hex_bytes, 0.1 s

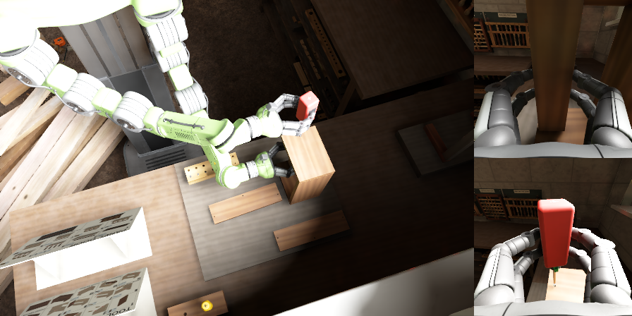R 176 939 535, 91 13 39, 39 -3 -92, 35, tips 19 -23 145, 18 28 147, -18 28 146, -18 -23 144. L 185 1240 517, 95 0 30, 30 0 -95, 53, tips 19 34 146, 18 -35 146, -18 -35 146, -18 34 146. Base. Camera 2208, -2 92 38, 100 2 0

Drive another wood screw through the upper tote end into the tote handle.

7FB8007FF800800800D6D800800800800800800800800800800800800800800800800800800B2D800800800800800800800800800800800800800800800
